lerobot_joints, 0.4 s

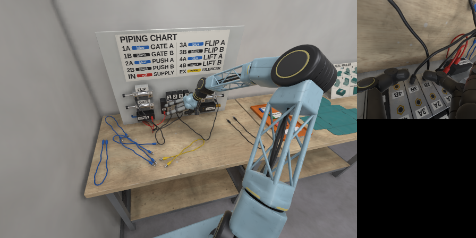R joints 51 43 51 100 -8 33 -98, 806 -73 112, 35 39 -85, -7 92 39, 28, tips 0 -27 158, 30 124 157, 0 25 160, -30 124 158. Torso joints 468. Base. Head -16 40. Camera 22 180 750, 74 -21 -64, -28 -96 0
{"j1.pos": 50.9, "j2.pos": 42.8, "j3.pos": 50.5, "j4.pos": 100.1, "j5.pos": -8.0, "j6.pos": 32.9, "j7.pos": -97.8, "grip.pos": 19, "thumb_x.pos": 0.0, "thumb_y.pos": -27.0, "thumb_z.pos": 157.9, "index_x.pos": 30.3, "index_y.pos": 124.4, "index_z.pos": 157.3, "middle_x.pos": 0.0, "middle_y.pos": 24.6, "middle_z.pos": 159.9, "ring_x.pos": -30.3, "ring_y.pos": 123.7, "ring_z.pos": 157.7, "t1.pos": 468.3, "forward.pos": 0.0, "left.pos": 0.0, "turn_left.pos": 0.0, "pan.pos": -16.1, "tilt.pos": 40.0}

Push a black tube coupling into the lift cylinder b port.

{"j1.pos": 58.2, "j2.pos": 36.7, "j3.pos": 55.3, "j4.pos": 103.9, "j5.pos": -5.5, "j6.pos": 36.9, "j7.pos": -99.4, "grip.pos": 17, "thumb_x.pos": 0.0, "thumb_y.pos": -26.0, "thumb_z.pos": 157.6, "index_x.pos": 30.3, "index_y.pos": 125.1, "index_z.pos": 156.7, "middle_x.pos": 0.0, "middle_y.pos": 24.2, "middle_z.pos": 159.7, "ring_x.pos": -30.3, "ring_y.pos": 124.4, "ring_z.pos": 157.0, "t1.pos": 468.2, "forward.pos": -0.2, "left.pos": 0.0, "turn_left.pos": 0.0, "pan.pos": -16.1, "tilt.pos": 40.0}
